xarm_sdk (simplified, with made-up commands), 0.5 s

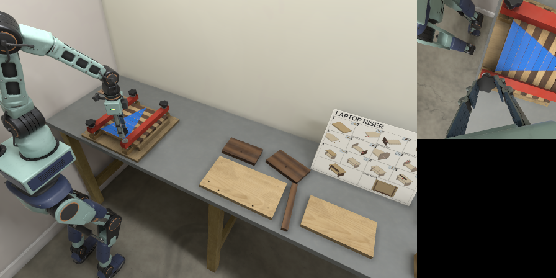R 304 -194 159, 0 0 -100, 84 55 0, 42. Base. Camera -329 -990 991, 64 35 -68, 49 -87 2
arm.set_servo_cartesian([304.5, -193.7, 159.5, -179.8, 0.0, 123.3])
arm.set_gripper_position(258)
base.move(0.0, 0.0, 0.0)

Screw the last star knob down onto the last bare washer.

arm.set_servo_cartesian([304.6, -194.5, 144.3, -179.8, 0.0, 123.3])
arm.set_gripper_position(198)
base.move(-0.4, 0.1, 0.0)
